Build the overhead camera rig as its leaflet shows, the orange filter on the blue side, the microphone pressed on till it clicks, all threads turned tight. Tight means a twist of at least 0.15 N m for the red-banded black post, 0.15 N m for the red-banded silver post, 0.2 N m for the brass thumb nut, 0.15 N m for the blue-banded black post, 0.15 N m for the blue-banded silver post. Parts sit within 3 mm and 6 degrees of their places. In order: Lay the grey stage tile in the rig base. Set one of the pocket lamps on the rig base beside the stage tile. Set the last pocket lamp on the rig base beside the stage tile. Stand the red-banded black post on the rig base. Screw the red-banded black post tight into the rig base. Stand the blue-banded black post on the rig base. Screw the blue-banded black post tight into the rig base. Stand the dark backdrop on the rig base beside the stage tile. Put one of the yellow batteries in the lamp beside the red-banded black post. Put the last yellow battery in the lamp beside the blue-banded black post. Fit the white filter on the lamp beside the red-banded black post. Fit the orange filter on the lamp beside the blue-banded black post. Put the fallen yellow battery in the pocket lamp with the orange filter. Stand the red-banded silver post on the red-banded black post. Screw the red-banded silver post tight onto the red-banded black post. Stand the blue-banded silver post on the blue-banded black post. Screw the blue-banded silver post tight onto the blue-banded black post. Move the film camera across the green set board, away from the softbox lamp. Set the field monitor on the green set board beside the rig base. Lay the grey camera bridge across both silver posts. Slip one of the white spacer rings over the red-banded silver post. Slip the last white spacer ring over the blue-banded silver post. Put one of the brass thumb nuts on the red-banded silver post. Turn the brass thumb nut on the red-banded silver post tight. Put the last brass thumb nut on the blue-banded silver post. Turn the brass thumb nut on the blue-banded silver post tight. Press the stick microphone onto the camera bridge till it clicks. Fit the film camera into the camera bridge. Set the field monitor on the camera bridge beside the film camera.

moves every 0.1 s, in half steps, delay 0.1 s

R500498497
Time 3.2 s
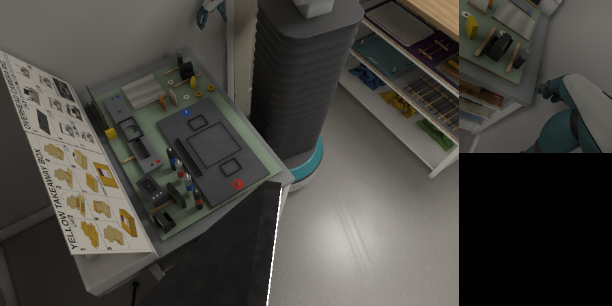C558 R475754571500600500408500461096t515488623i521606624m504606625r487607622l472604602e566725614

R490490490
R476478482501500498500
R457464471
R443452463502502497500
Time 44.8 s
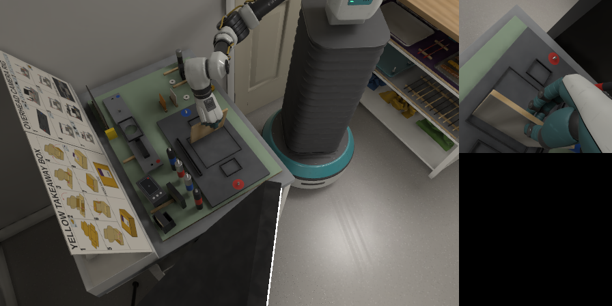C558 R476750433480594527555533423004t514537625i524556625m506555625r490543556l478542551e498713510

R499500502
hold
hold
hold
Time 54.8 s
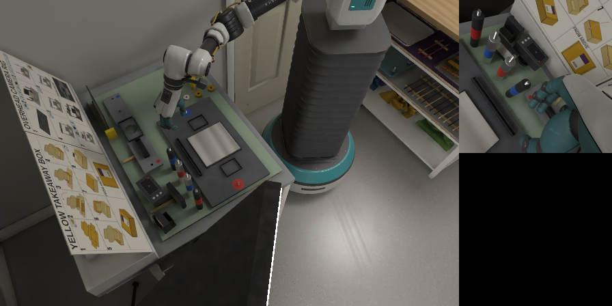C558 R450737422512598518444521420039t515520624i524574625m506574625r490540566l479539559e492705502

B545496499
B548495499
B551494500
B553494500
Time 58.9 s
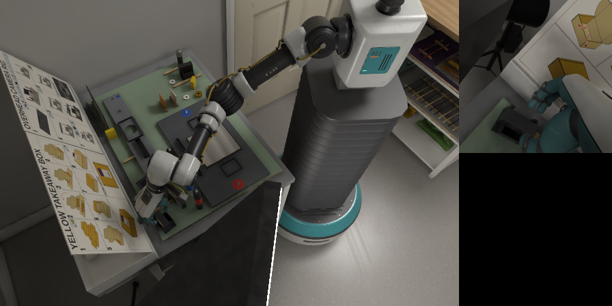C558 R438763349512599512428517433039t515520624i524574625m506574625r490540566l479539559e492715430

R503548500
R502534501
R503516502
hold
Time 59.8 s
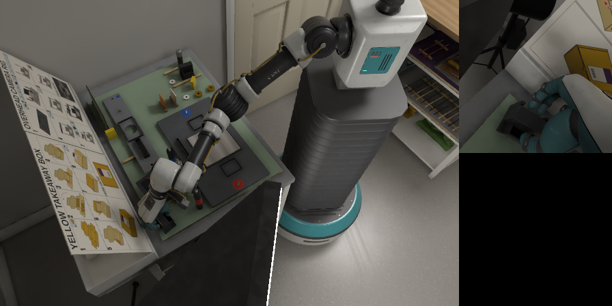C558 R438773349512599512428517433033t515523624i524570625m506571625r490540566l479539559e495719428

Rt500503500i500495500m500496500
Rt500503500i500495500m500495500
Rt500504500i500495500m500495500
Ri500495500m500495500
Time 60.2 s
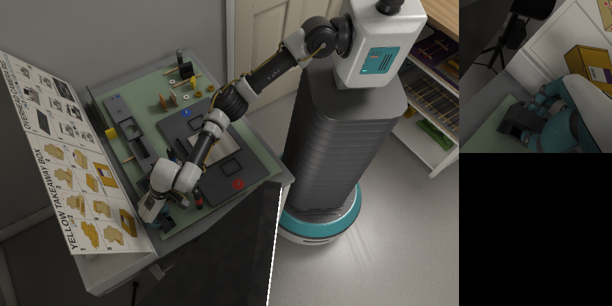C558 R438773349512599512428517433024t515526624i524564625m506566625r490540566l479539559e495719428

Rt500504500i499494500m500495500
Rt500499500i499500500m500495500
Rt500507499i499496499m500497499
Rt502519494i499491496m500493496r500500498l500500498
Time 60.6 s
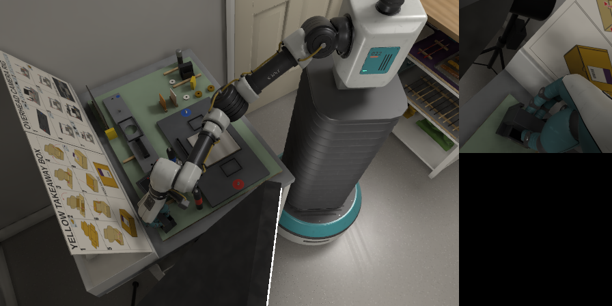C558 R438773349512599512428517433019t515527625i524561626m506561626r490540566l479539559e495719428

Rt503530489i498486495m500489494r500500497l501500497
Rt503531487i497485494m499487493r500500497
Rt503531488i497484494m499486493r500500497l501501497
Rt503530488r500500497
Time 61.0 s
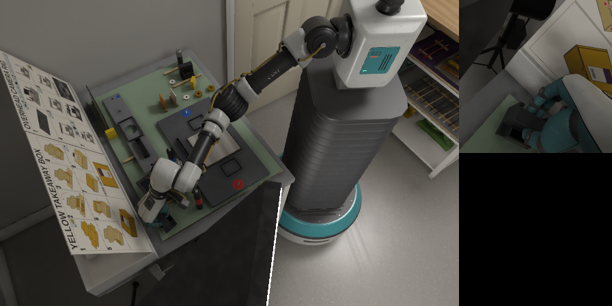C558 R438773349512599512428517433016t515530624i524560625m506561625r490540563l479539557e495719428

Rr500500497l500500498
Rr500500497l500500498
hold
R503492502r500501498l500501498
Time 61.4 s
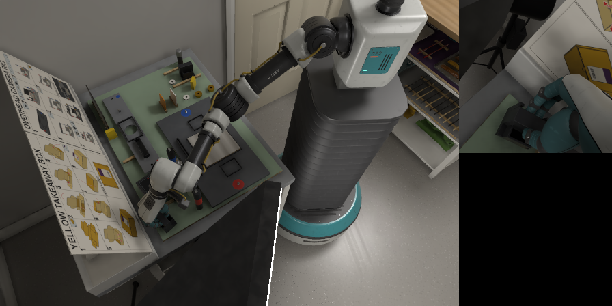C558 R438773349512599512428517433015t515530624i524560625m507561625r491540560l479540554e495719428

R503474502
R503448502
R500418503t504530488r499501498l500501499
R500398503
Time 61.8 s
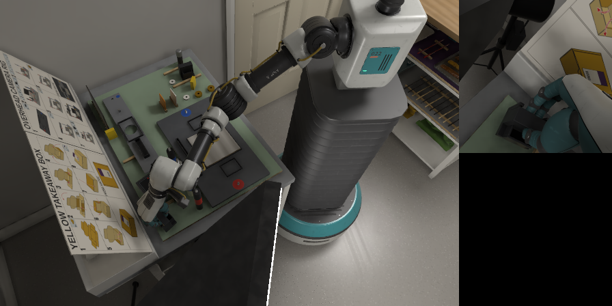C558 R438769349512599512428517433015t515530624i524560625m507561625r491541558l479541552e494717429

R502388504
R503386502r500502499
R503384502
R503384502
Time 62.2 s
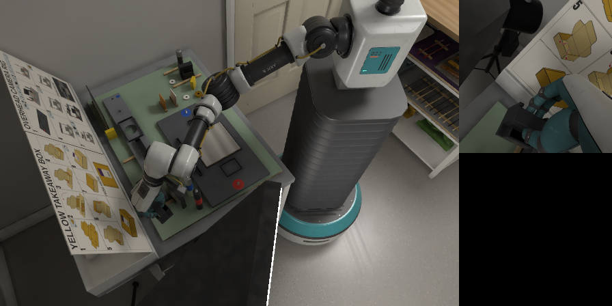C558 R438749349512599512428517433015t515530624i524560625m507561625r490542556l478542551e488708432

R503386502
R503384502
R503386502
R503388502
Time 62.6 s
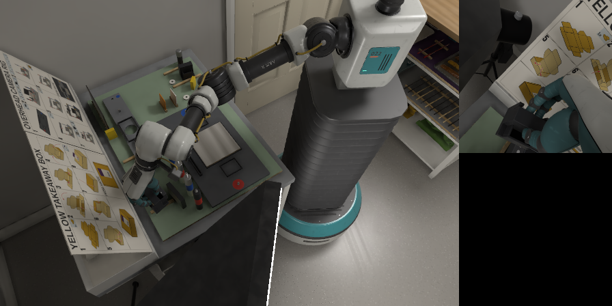C558 R438726349512599511428517433015t515530624i524560625m507561625r490543556l478542551e486701428

R503386502
R503386502
R503386502
R506388502
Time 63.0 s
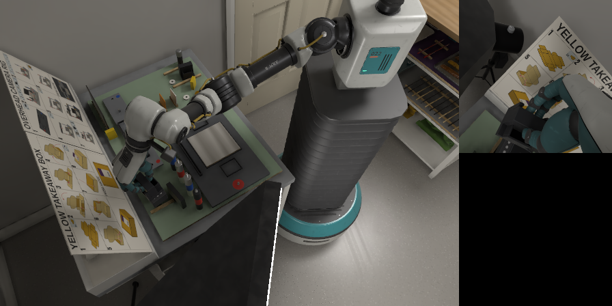C558 R438704349513599511427517433015t515530624i524560625m507561625r490543556l478542551e490695414

R505388504500498500500
R505392504
R503408502
R503428502
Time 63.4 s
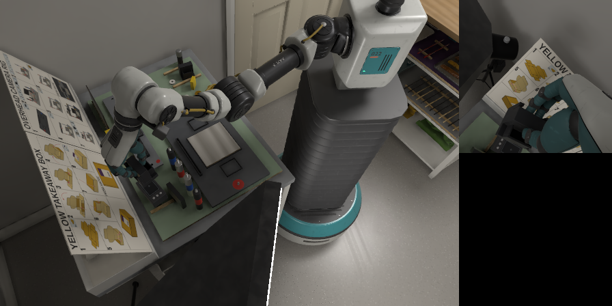C558 R438683349513598512428518433015t515530624i524560625m507561625r490543556l478542551e498679399

R502458504
R502482504
R502496504
hold
